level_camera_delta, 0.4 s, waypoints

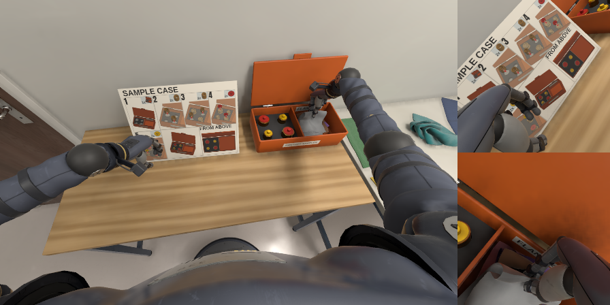R 383 599 586, 2 97 -24, -10 24 96, 0, tips 13 35 126, 24 48 125, 7 50 127, -10 43 56, -22 42 51. L -254 524 303, 3 100 8, -30 9 -95, 30, tips 15 -24 124, 24 -69 125, 6 -69 125, -10 -41 66, -21 -40 59. Base. Head -8 58. Camera 1526, 0 85 53, 100 0 0

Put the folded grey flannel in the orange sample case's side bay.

R500499502505500500500t504518492i499499498m498497495r500499503l501498503 L500500500t500501500i500500500m500500500r500500500l500500500
